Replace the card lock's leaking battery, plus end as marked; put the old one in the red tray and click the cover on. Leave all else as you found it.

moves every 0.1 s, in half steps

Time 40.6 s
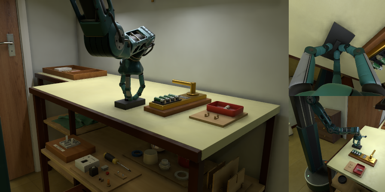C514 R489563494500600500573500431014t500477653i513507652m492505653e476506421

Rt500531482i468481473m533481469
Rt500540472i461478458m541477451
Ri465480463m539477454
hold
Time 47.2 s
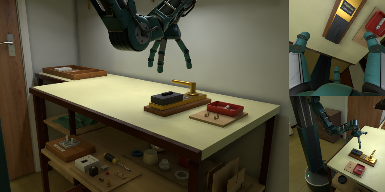C514 R522530475501600499566499425148t500415653i573542653m427542653e493502419

hold
hold
hold
hold
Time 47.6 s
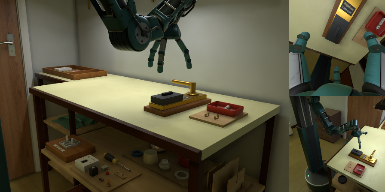C514 R522530475501600499566499425148t500415653i573542653m427542653e493502419

done
